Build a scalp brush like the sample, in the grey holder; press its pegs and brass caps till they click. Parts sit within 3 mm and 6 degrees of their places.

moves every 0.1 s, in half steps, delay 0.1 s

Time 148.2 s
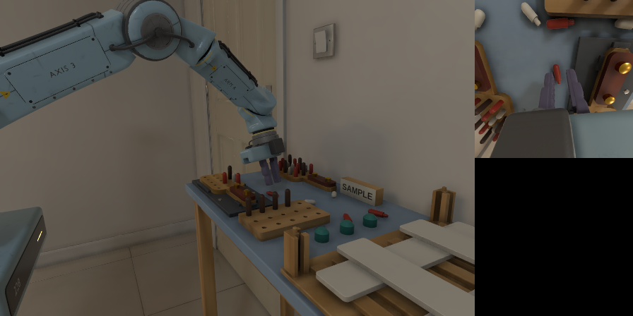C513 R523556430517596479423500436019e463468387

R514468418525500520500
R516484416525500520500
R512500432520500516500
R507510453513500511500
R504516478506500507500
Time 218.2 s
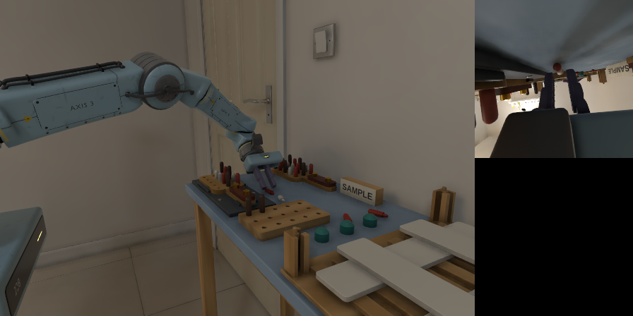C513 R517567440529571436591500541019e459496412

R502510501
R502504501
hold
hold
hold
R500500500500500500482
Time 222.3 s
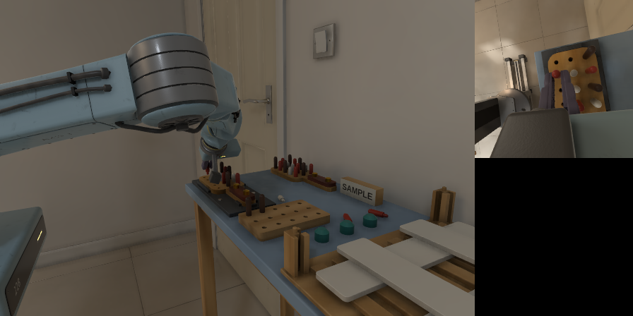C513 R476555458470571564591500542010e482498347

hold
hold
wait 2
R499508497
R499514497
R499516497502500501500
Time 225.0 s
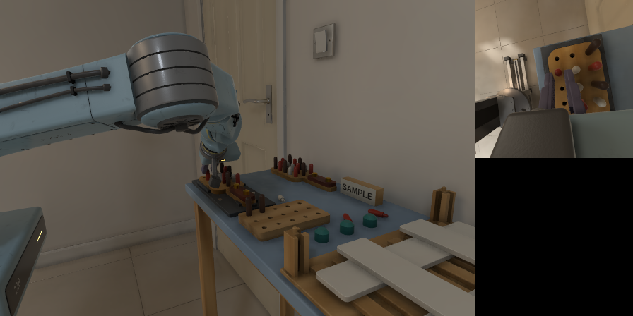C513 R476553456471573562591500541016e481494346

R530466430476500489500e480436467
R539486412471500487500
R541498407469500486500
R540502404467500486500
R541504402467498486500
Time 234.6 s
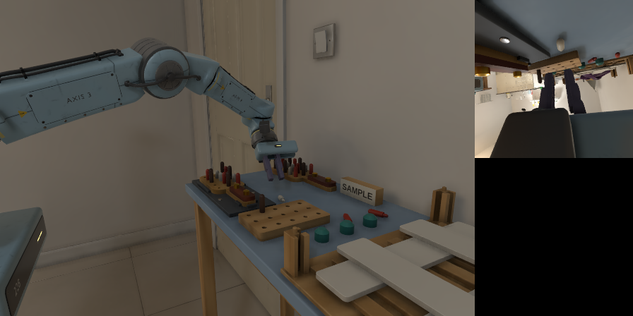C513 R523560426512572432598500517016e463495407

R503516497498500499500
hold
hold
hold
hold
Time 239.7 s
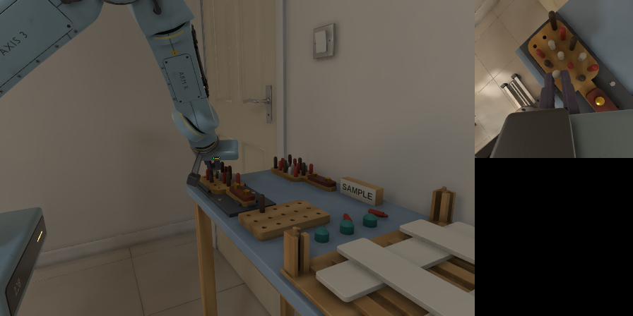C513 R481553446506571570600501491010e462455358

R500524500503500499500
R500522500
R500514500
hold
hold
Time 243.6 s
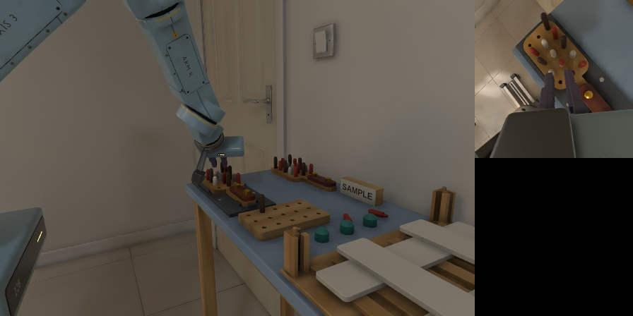C513 R487548443507573568600500490016e457449361

R564498454489500500500
R585500438487500501500
R586502434484500503500
R586504436484500503500e512516513
R588504435485500501500e521524508
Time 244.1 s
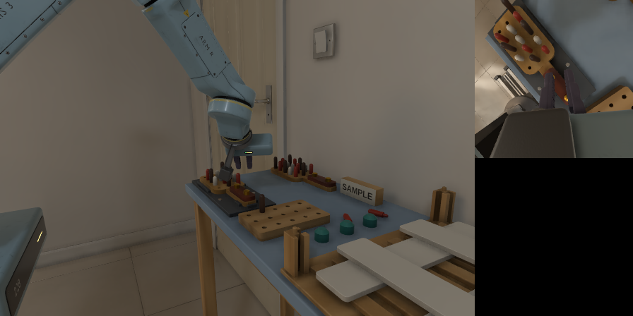C513 R508548427505581558600501491016e455449368

R588502435485500501500e525530507
R587502438483500500500e528534504
R588502437483500500500
R588502435485500501500
R585510438485500501500
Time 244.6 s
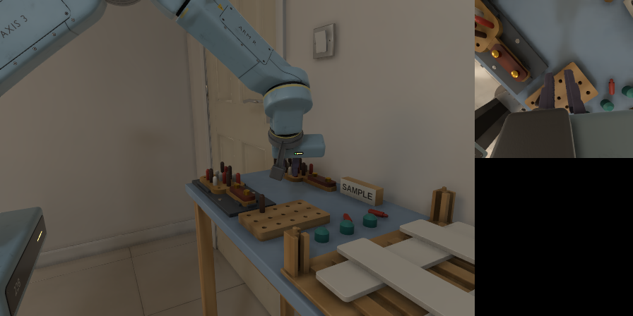C513 R532549409504589545600500491016e464459369

R583524439485500501500
R576542445487500501500
R565558452489500500500
R547560466492500499500
R523544483
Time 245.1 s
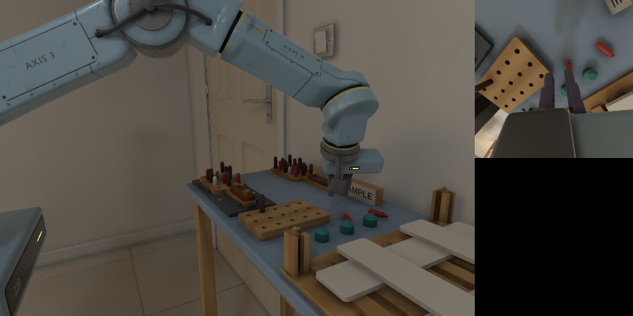C513 R551561395503594535600500491016e475481368

R508524495
hold
hold
hold
hold
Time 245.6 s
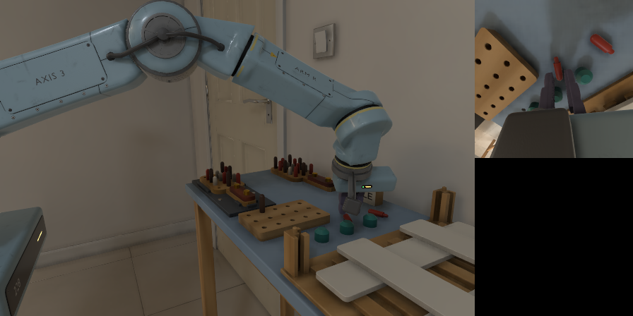C513 R552564394503594534600500491016e476483368

hold
R499508502499500502500
R499516502
R500520500
R502516501500502500500e504510495
R502514501e505510493
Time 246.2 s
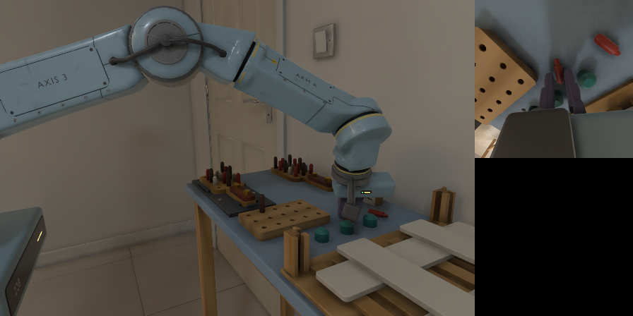C513 R552568395503594534600501490016e477486368

R503510499
hold
hold
hold
R500500500500500500485
hold
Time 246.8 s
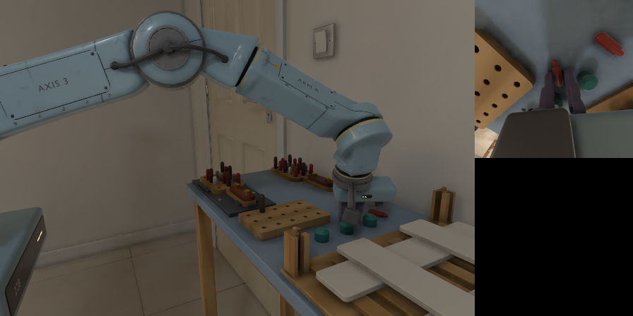C513 R553569394503594534600501490011e477487367

hold
hold
hold
hold
R499492502
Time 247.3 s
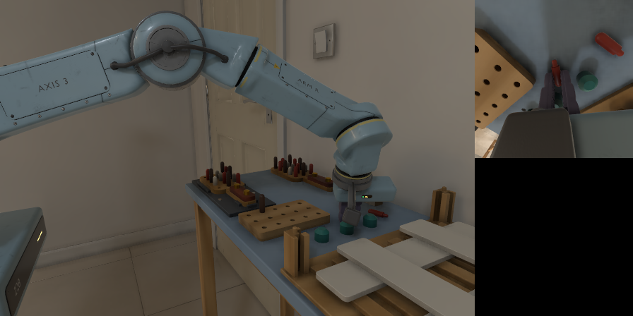C513 R553569394503594534600501490010e477487367

R499478502
R491456507494496500500
R478434519487490501500
R464422534478486501500
R453426540472482500500
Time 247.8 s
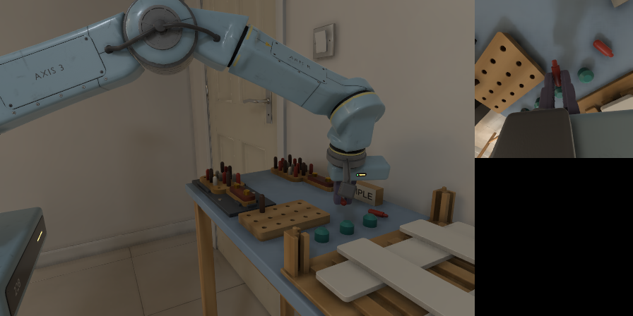C513 R548555398501597525600500497010e472477373

R446444546470480501500
R446470548468480499500
R448490549467478496500e451478584
R448496549467478496500e445490595
R447500551467478496500e440498599
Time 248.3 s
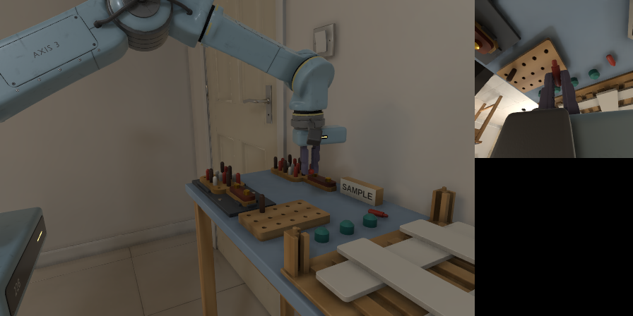C513 R532547413501600493598500518010e459468395

R447500551468480494500e436504598
R448500549469480493500e430512598
R450500548469478491500e425516592
R449498551470478489500e420522590
R449496551470480489500e419524581
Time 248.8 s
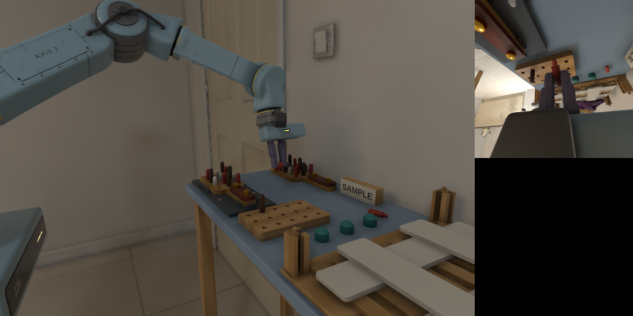C513 R518547426514593466593500538010e439471421

R450498549471480487500e418530576
R451498550471478487500e412542576
R451498550471478485500e411546567
R451498552472478483500e409548560
R451496552474480484500e406560557
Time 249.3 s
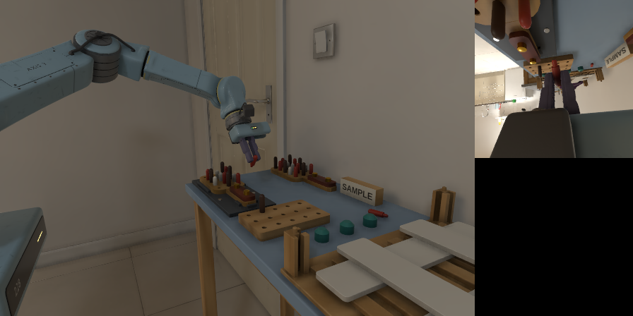C513 R504546440535578448583500556010e415481439

R450496554475480482500e404568552
R450498554474478479500
R450496554474478479500e412564531
R453496553476480478500e416568524
R450498554478480479500e414580519
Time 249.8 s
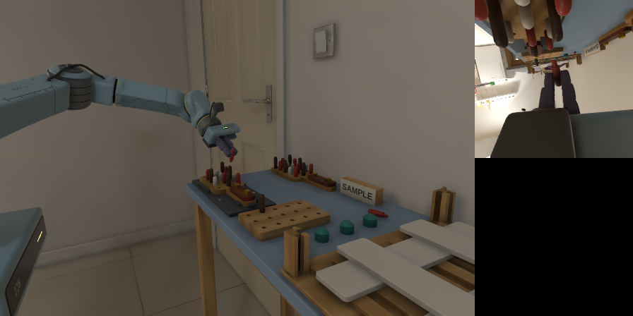C513 R492545453557558442572500570010e390499450

R451500552479480477500e424582514
R453506553479480477500
R460522545484482481500
R472546530490488486500e463584497
R486554516495494492500
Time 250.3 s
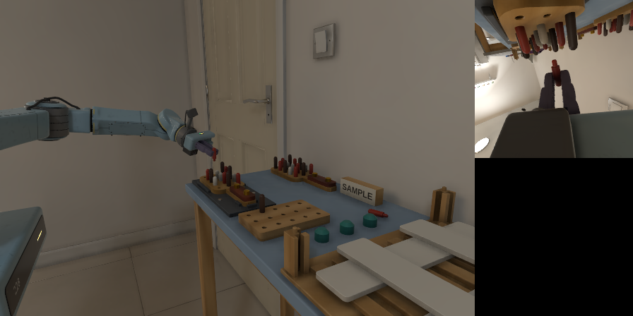C513 R480551466576535445559500581010e373521451

R495546507
R500522500
R501510498
R500502500500500500500
hold
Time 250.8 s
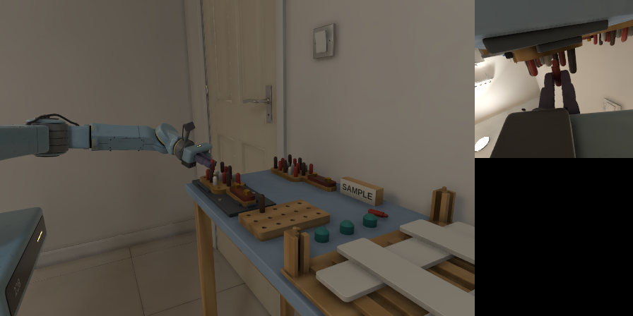C513 R480556466577534445558500581010e373527451

hold
R500500500
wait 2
R503506499
R504512500
R504514500
R502514501
R500514500
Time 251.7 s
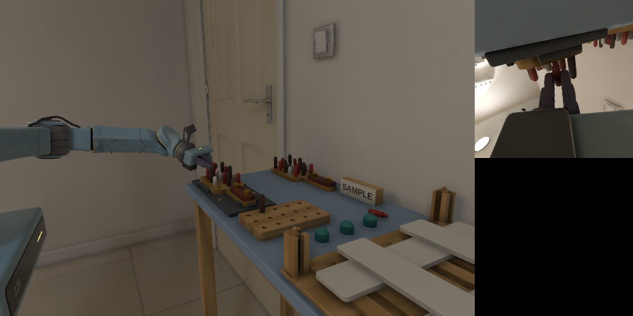C513 R481558466577534445558500581010e373529451

R500516500501500503500
R501520498
R501524498502500505500
hold
R500514500500500504500
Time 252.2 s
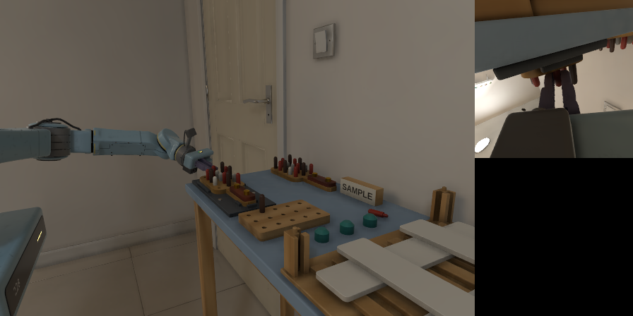C513 R481560466576535446558500581010e374530451

R500510500499500502500
R500506500498500499500
hold
R500504500
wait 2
R500500500500500500500
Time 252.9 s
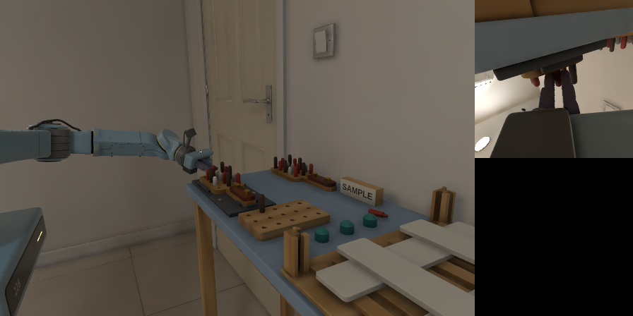C513 R481560466577534445558500581010e374530451

hold
hold
hold
R500500500500500500513
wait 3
R500496500
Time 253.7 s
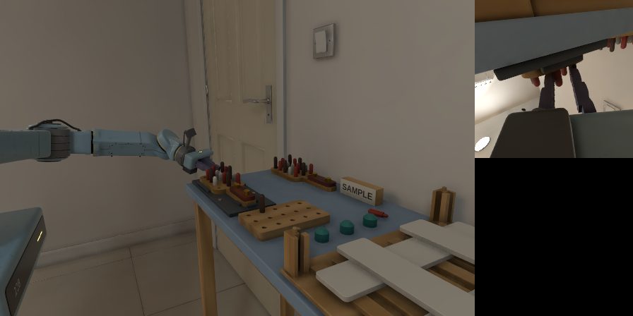C513 R481560466577534445558500581024e373530451

R500486500
R498468499
R498446499
R507438492501500503500
R527452480503500503500
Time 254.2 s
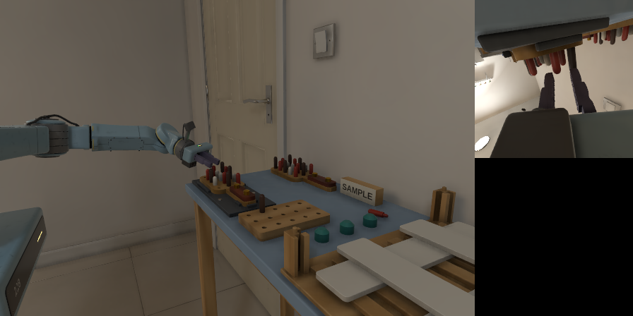C513 R481551466577534446558500582024e372524451

R547472466502498505500
R568490450504498508500
R577500441505498508500
R583502437507498509500
R581502438507498509500e567464497
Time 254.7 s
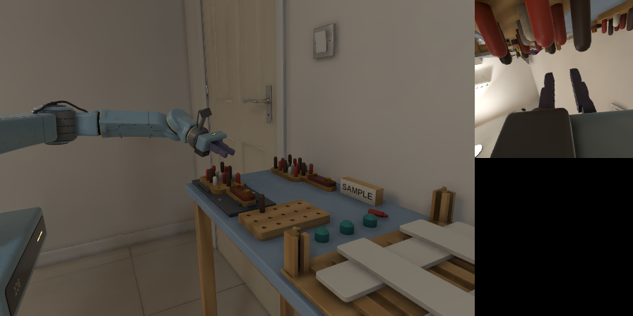C513 R499547452575542448557500582024e384517452

R581502436507498509500
R581502438505496508500
R581500438505496508500
R581502438507498509500
R583502439507498509500
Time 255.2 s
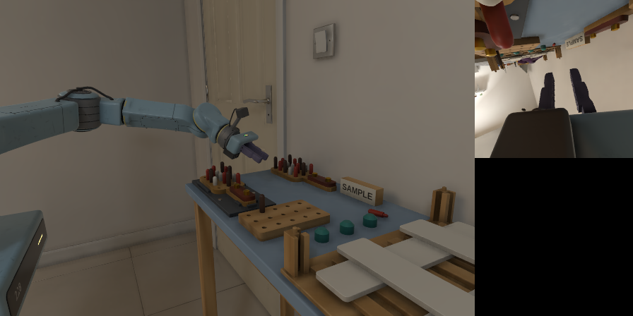C513 R521547435572552453555500584024e405507449

R581502436507498509500
R581502436507498509500e591460463
R580502440505498510500
R583502437505498510500
R581504438507496509500
